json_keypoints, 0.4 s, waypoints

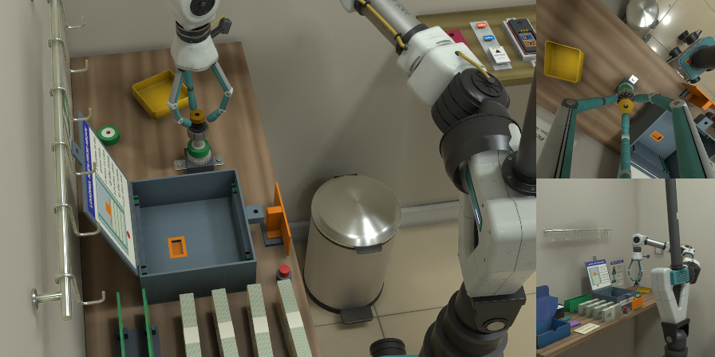R 544 -314 144, 0 0 -100, -30 95 0, 36, tips 0 -24 199, 22 12 200, -21 12 199. Base. Camera 495 790 1276, -5 -64 -77, -100 4 4
{"arm": {"points": [544.5, -314.1, 263.6, 553.0, -341.2, 143.6, 535.9, -287.4, 143.6], "thumb": [0.0, -24.4, 199.4], "index": [21.6, 12.4, 199.6], "middle": [-21.4, 12.0, 199.3]}, "base": [0.0, 0.0, 0.000]}

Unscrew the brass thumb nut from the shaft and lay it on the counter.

{"arm": {"points": [544.2, -314.2, 263.2, 528.6, -334.3, 143.2, 559.3, -294.1, 143.1], "thumb": [0.0, -20.9, 199.4], "index": [17.6, 10.4, 199.6], "middle": [-18.4, 10.5, 199.3]}, "base": [0.0, -0.1, 0.000]}
